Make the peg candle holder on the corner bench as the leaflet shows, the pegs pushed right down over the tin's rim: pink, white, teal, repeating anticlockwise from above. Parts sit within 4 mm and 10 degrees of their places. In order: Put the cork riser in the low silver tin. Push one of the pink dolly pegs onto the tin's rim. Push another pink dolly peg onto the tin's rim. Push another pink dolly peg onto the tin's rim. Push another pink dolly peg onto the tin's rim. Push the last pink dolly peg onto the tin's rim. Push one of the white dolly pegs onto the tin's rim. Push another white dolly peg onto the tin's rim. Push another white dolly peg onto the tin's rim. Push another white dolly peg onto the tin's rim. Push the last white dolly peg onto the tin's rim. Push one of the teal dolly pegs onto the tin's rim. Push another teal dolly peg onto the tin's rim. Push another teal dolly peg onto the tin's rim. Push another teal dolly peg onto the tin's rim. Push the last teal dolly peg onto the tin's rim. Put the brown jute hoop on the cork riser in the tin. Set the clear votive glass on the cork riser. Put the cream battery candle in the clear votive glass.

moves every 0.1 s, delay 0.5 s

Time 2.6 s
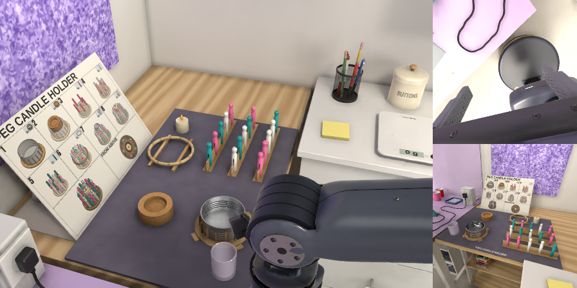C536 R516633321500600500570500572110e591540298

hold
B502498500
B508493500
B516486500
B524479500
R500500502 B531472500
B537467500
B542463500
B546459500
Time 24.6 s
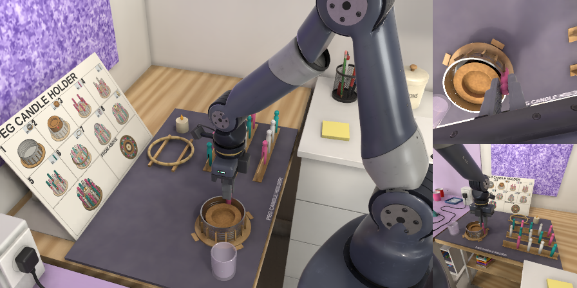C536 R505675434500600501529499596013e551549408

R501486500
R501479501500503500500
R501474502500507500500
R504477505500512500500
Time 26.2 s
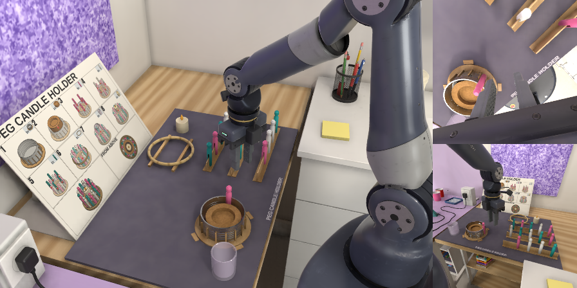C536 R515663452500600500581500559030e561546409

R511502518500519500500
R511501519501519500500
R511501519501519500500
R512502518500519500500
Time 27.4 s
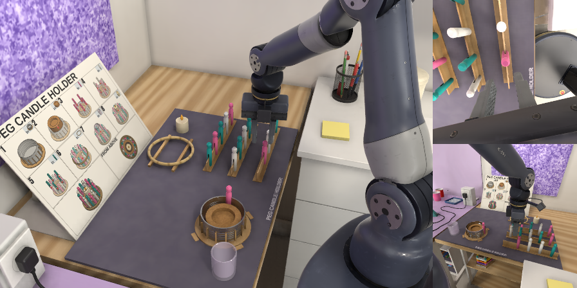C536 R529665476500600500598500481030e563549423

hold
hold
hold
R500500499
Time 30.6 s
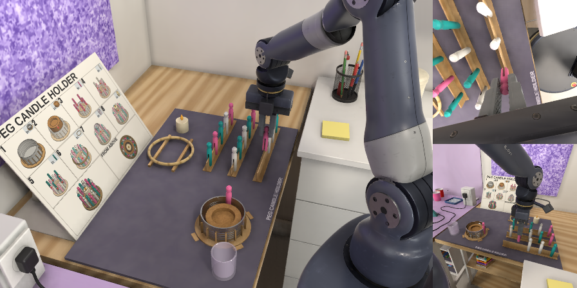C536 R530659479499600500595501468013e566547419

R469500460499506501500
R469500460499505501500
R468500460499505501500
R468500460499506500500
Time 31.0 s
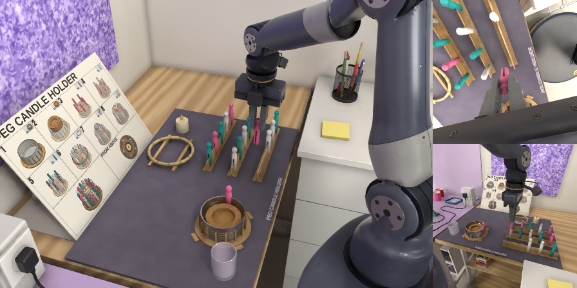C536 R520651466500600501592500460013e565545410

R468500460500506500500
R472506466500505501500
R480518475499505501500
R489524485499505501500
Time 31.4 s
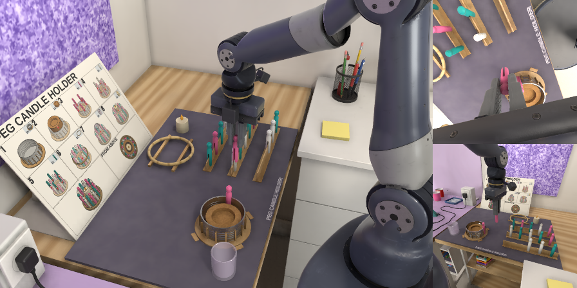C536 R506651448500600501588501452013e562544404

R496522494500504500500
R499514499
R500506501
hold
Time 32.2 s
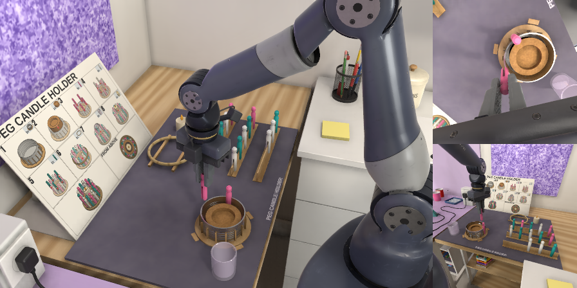C536 R491661429500600501581500441013e551547403

hold
R501500501
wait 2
R501499500
hold
R502502499499500501500
R503505499499499501500
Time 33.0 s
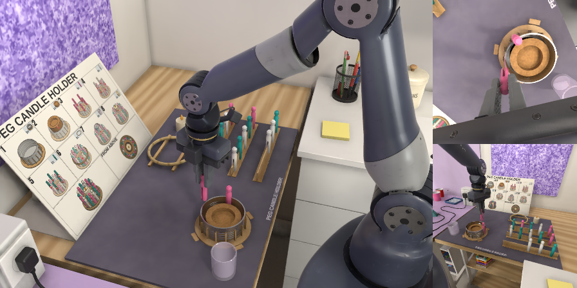C536 R491661430500600501581500441013e551547403

R503507499
R502508500
R501512500
R501516500
R501519500
R501520500
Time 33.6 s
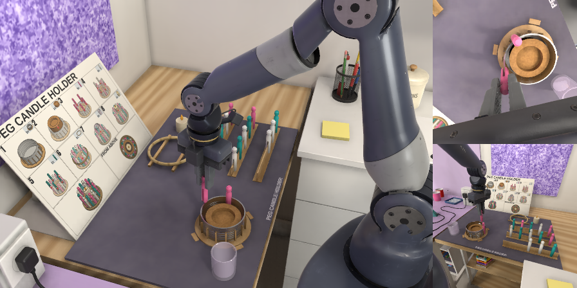C536 R492663429499600500582500442013e551548403

R501516500
R501510500
hold
hold
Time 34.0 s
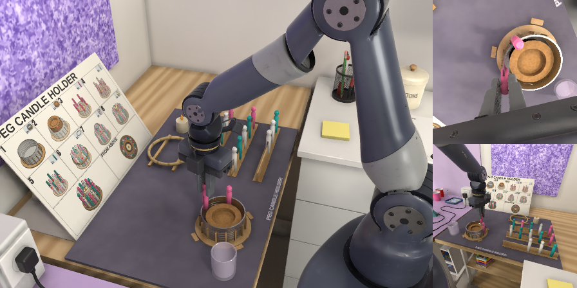C536 R492671429499600500581500442013e547550405

R501502500500500500514
R501502500500500500511
hold
hold
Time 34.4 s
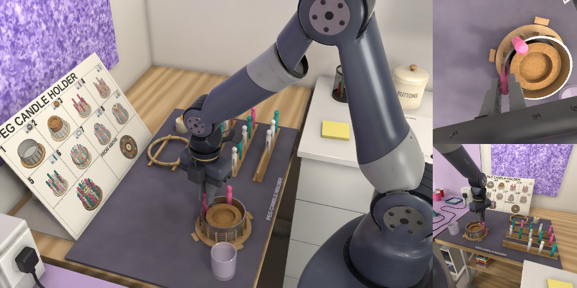C536 R492675429499600500581501442013e544551407

R500497501
R500492501
R501484501
R502473505500498500500
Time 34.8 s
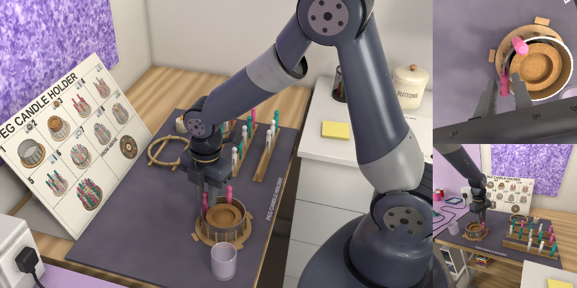C536 R492675429499600500581501442024e544552407

R503467512500496500506
R504478528500495500500
R504492543500494500500
R505499550500494499500
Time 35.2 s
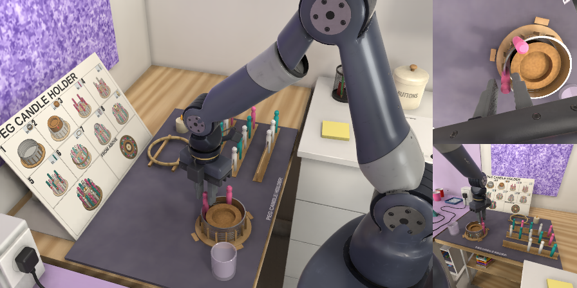C536 R492672429499600500581501442024e546550406

R505500550500493500500
R506501550500493500500
R506502551501493500500
R505502550501493500500
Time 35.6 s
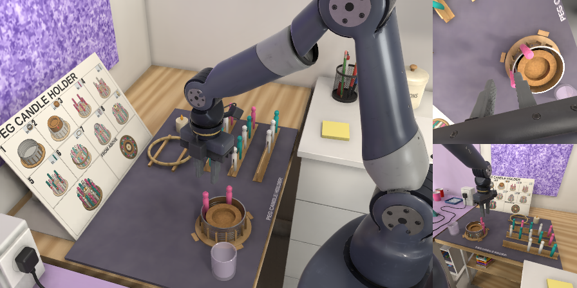C536 R493663441499600500585501448030e550549408

R505503549501493500500
R505504548500493500500
R505503544500493500500
R504502534501495500500
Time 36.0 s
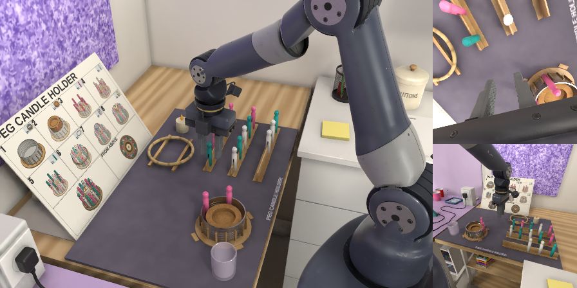C536 R495664466499600500591500459030e548554419

R503501521501497500500
R501500509
R501500502
hold
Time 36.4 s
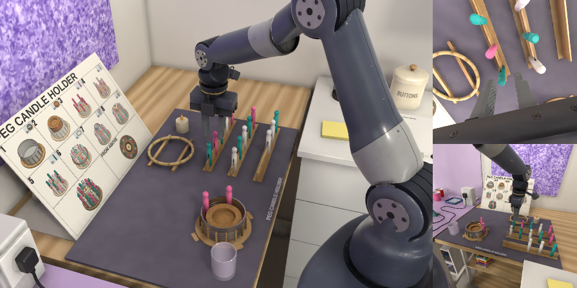C536 R496665484499600499594500467030e546561431

hold
hold
hold
hold
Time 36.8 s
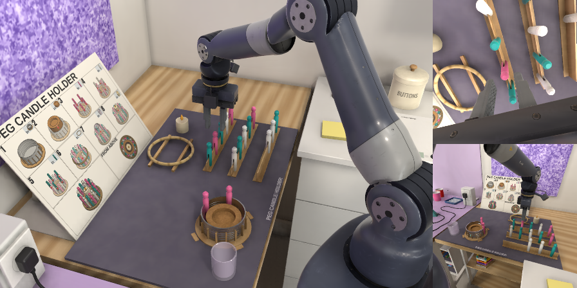C536 R497666490500600499595500470030e545563435

R500499499
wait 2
R501499499
hold
R501503500
R501511500500499500500
R502518500
R501521500
R501517500501500500500
R501509500
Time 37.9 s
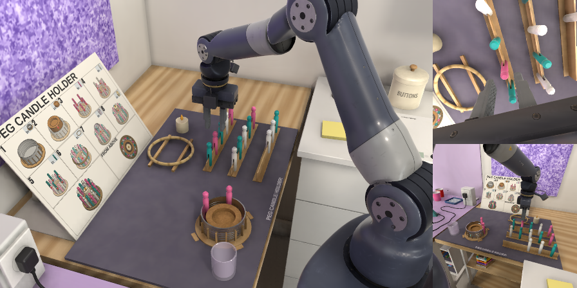C536 R497666490500600500595500470030e545563435

R501503500
hold
hold
R501499499500500500480
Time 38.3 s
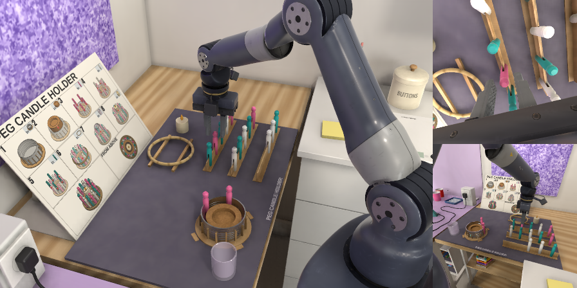C536 R497674490500600500596500471030e543566437

hold
hold
hold
R501498500
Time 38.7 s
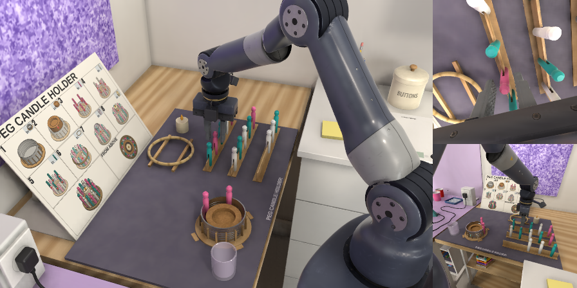C536 R497675490500600500596500471030e543566437

R501492500
R501483499500500501497
R501470499500498501497
R501460498500496500506
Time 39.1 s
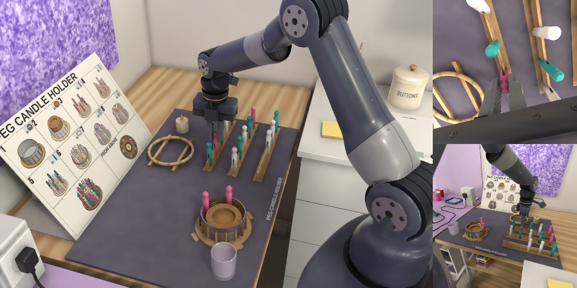C536 R497675490500600500596500471013e543566437

R501455495500491500500
R500456488500487500500
R499471472500486499500
R497488456500486499500
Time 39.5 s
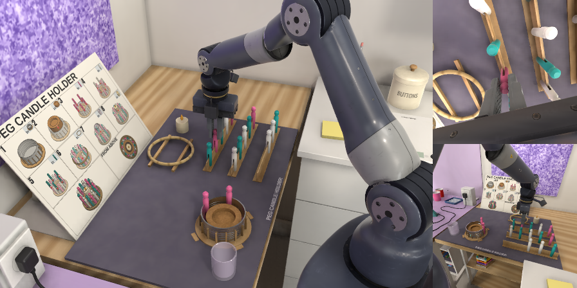C536 R497670490499600500596501471013e545563435

R497498449500486500500
R497500448499487500500
R497500448499487500500
R497499448500486500500
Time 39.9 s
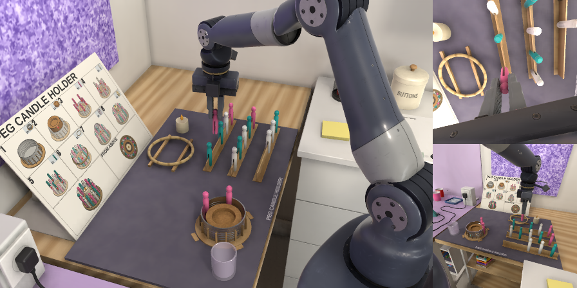C536 R497652486499600501599501486013e550556426

R497499448500486500500
R497500449499486500500
R497500449499486500500
R497500448499486500500
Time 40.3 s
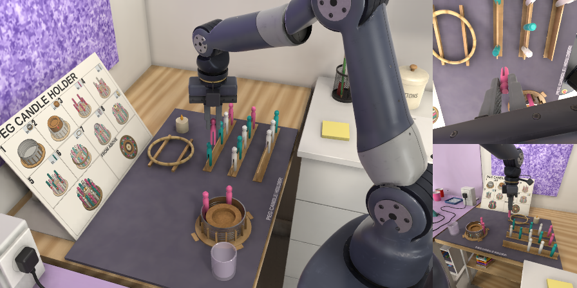C536 R495651464500600500600500506013e553549414

R497499449500486500500
R497501451500485500500
R498512461499485500500
R498522473499486500500
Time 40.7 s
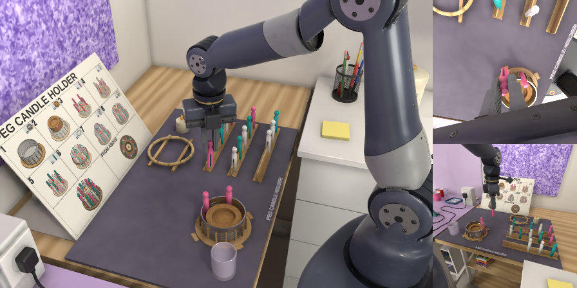C536 R494651441500600501596500527013e557545403

R499524487499490501500
R500519496499494501500
R501510500500497500500
hold
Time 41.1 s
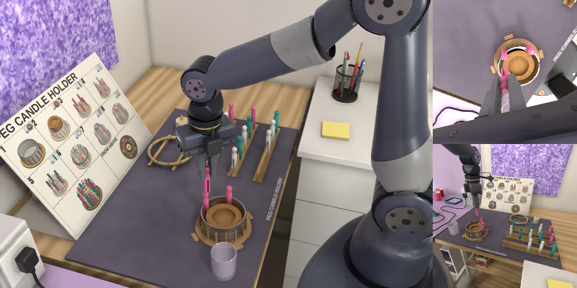C536 R493652420500600501588499548013e559544396

hold
hold
hold
hold
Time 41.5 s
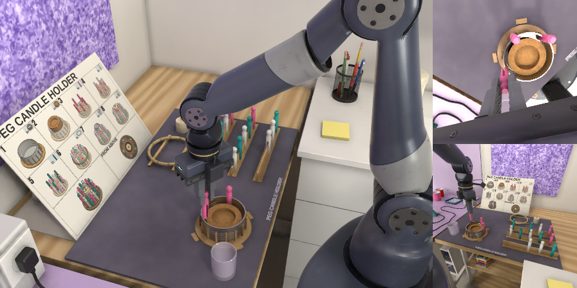C536 R492661414500600500580500559013e554545397

R501499502
hold
R500500501
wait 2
R501502500499499500500
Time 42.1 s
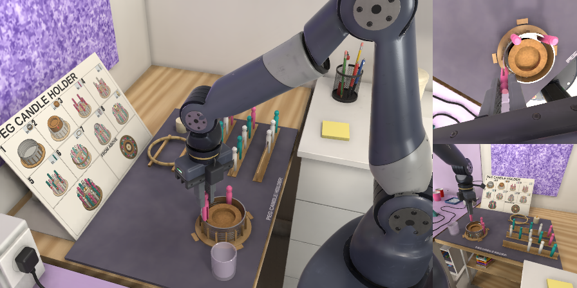C536 R492661414500600501580500560013e554545397

R501505500
R501507500500499500500
R501509500
R501513500
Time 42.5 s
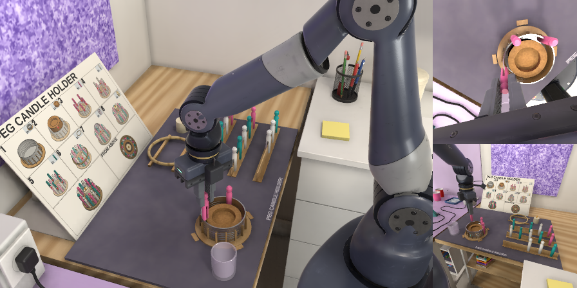C536 R492661415500600501580500559013e554546397

R501516500
R501519500
R501520500
R500516500
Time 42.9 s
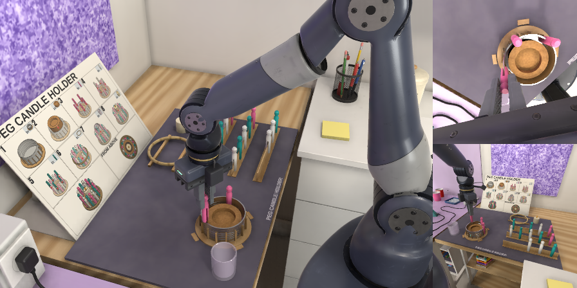C536 R492664415500600500580500561013e552546398

R500509501
R501504501
hold
hold
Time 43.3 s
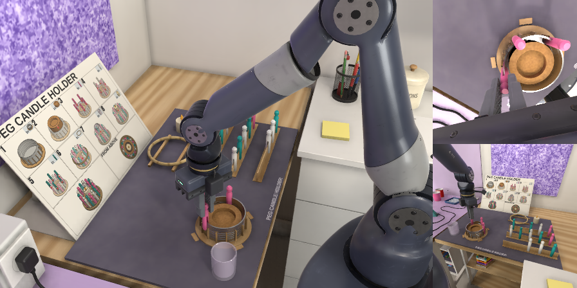C536 R492671414500600500580500561013e546549399

R501503500500500500514
R501503500500500500511
hold
hold
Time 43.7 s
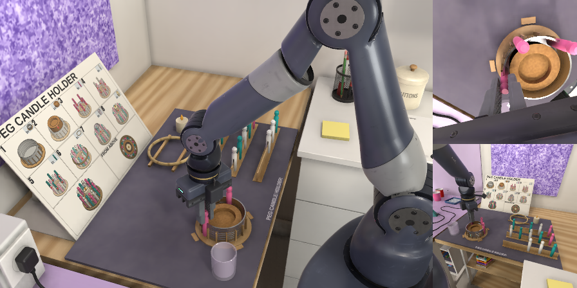C536 R492674415500600500580500561013e545550400

R501494501
R501487501
R502478504500502500500
R505469511500505500500
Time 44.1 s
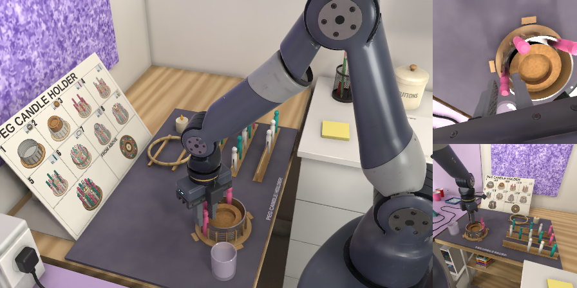C536 R492675414500600500580500561024e544550400

R509472524500509500506
R514486539500511500500
R516497549500512500500
R517500551500512499500
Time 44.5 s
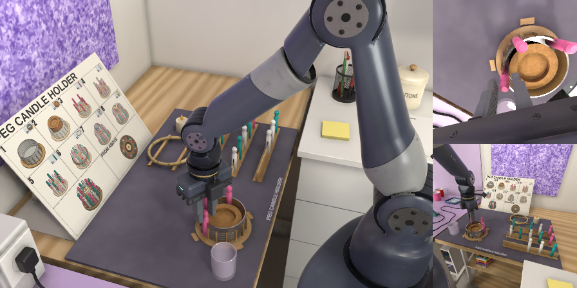C536 R492670415500600500580500560024e548548399

R517500551500512499500
R517500551500512500500
R517500551500512500500
R517500551501512500500
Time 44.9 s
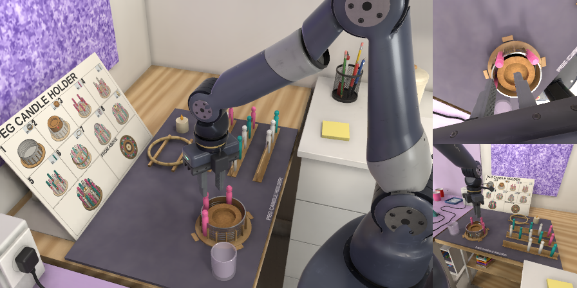C536 R497663430499600500588501547030e554546403

R517501552501512500500
R517501551501512500500
R517501551501513500500
R517501550501513500500
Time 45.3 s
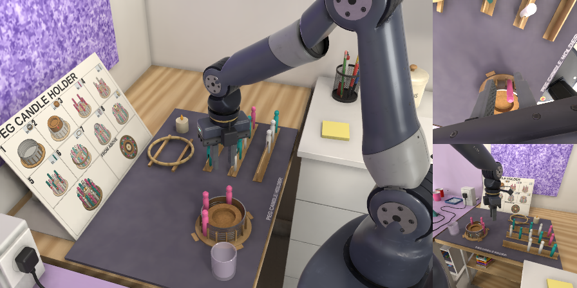C536 R504663453500600499595501530030e555548413

R517502551500513499500
R517502551500513499500
R517502551501513500500
R516502550501513500500
